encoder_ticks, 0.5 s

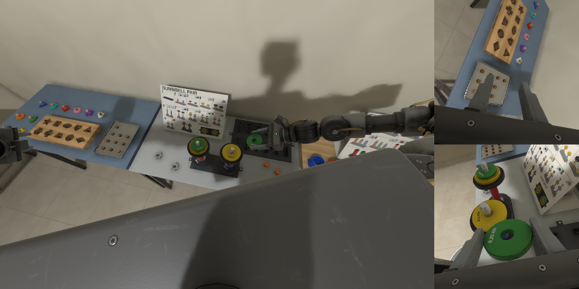R joints 61 74 -109 123 -4 -1 -128, 393 -258 287, 35 72 -59, 90 -44 0, 70. L joints 79 83 -92 106 -41 -34 1, 538 609 393, 65 28 -71, 76 -25 60, 40. Torso joints 930. Base. Head -14 62. Camera 113 -16 861, 46 -11 -88, -24 -97 0
2746,2890,803,3445,1999,2042,588,70,2946,2998,1003,3254,1577,1659,2055,40,930,0,0,2048,1891,2752

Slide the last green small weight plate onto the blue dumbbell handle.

2572,2742,798,3384,2312,2127,487,60,2946,2999,1003,3257,1576,1658,2056,40,930,0,0,2048,1891,2752
